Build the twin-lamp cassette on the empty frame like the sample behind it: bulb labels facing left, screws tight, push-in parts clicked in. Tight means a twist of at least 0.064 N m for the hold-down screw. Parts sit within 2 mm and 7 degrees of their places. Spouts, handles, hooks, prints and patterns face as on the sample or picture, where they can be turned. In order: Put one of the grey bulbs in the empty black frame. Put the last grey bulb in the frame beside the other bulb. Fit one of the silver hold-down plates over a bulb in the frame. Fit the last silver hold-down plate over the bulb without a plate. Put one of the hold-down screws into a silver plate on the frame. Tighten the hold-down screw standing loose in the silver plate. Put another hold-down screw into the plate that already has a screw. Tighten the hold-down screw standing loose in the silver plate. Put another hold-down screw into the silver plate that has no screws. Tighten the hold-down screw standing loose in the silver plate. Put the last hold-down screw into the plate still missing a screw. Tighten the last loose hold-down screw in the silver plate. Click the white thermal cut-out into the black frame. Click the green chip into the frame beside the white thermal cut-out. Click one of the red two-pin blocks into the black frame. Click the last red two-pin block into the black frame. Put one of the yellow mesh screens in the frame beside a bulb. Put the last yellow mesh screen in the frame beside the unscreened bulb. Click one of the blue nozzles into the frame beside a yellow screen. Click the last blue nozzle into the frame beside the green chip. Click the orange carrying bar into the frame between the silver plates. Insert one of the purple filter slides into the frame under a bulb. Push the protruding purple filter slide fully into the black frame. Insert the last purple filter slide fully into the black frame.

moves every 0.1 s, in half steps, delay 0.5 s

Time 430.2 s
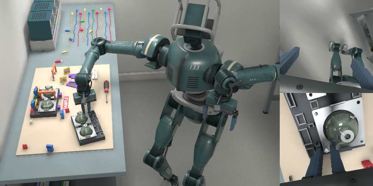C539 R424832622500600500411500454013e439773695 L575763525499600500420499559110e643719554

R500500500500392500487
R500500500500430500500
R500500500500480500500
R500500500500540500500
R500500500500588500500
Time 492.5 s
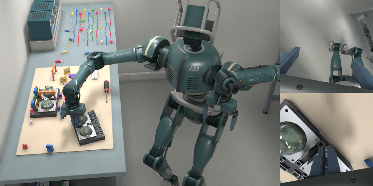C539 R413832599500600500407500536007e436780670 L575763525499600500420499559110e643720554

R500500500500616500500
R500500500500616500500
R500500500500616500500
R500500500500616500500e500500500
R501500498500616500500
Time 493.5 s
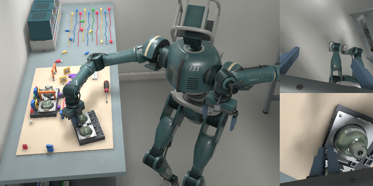C539 R413832599499600500582500557007e436782669 L575763525499600500420499559110e643720554

R501500498500384500500
R500500500502386501500
R500500500500384500500
R500500500500384500500
R499500502500384500500
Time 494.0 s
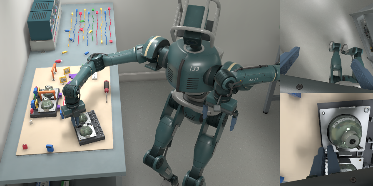C539 R413832599500600499576501565013e436783670 L575763525499600500420499559110e643720554

R500500500500384500500
R500500500500384500500
R500500500500384500500
R500500500500386500500
R500500500500384500500
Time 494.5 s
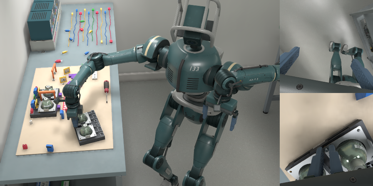C539 R413832599500600500483500599013e436782669 L575763525499600500420499559110e643720554

R500500500500384500500
R500500500500384500500
R500500500500386500500e497486501
R500500500500384500500
R499498502500384500500
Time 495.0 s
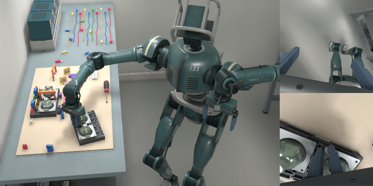C539 R413832599500600500407500537013e436781670 L575763525499600500420499559110e643720554

R500500500501384498500
R500500500501384498500
R501500498500382500500
R500500500500384500500
R500500500500384500500
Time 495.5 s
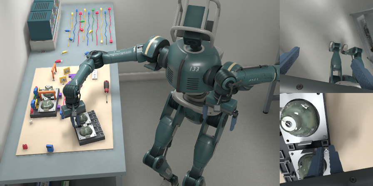C539 R413832599499600500421499439013e436778670 L575763525499600500420499559110e643720554

R500500500500384500500
R500500500500384500500
R499500502500392500500
R500500500500430500500
R500500500500470500500
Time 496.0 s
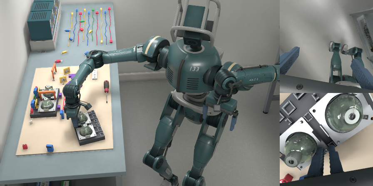C539 R413832599500600500511500401013e435778670 L575763525499600500420499559110e643720554

hold
hold
hold
R498500499500500500487
hold
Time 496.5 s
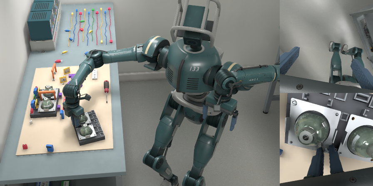C539 R413832599500600500575500434013e435778670 L575763525499600500420499559110e643720554

R500500500500508500500
R500500500500548500500
R500500500500588500500
R500500500500610500500
R500500500500616500500
R500500500500616500500
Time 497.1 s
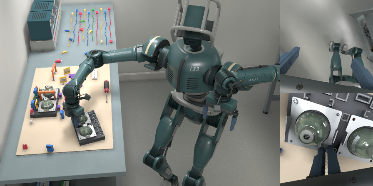C539 R413832599500600500571500430007e435778670 L575763525499600500420499559110e643720554

R500500500500616500500
R500500500500616500500
R500500500500616500500
R500500500500614500500e499494502
R500500500500616500500
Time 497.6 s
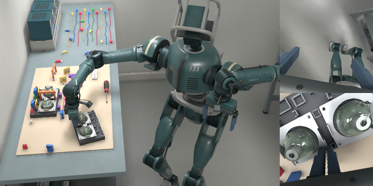C539 R413832599500600500492500400007e436779670 L575763525499600500420499559110e643720554

R500500500500616500500
R500500500502616501500
R500500500502616501500
R500500500500616500500
R500500500500618500500
